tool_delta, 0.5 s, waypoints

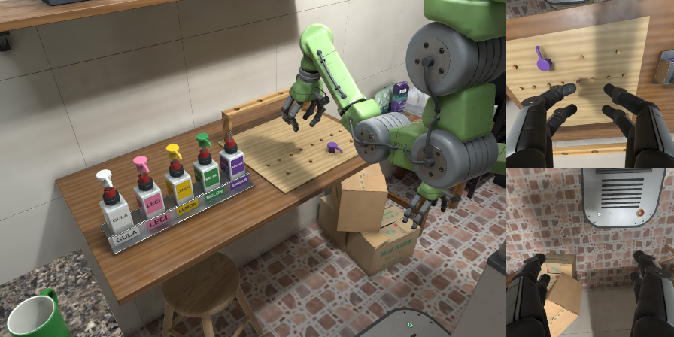R 553 872 929, 0 100 0, -85 0 -53, 126, tips 18 -74 147, 18 74 147, -18 74 147, -18 -74 147. L 126 530 978, -9 98 17, -89 0 -46, 40, tips 19 28 146, 18 -28 146, -18 -28 146, -18 28 146. Base. Camera 1584, -2 58 81, 100 3 0

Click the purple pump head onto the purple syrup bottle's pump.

R500500500500500500500 L510382569504500520500t500500500i500500500m500501500r500500500 B500500500
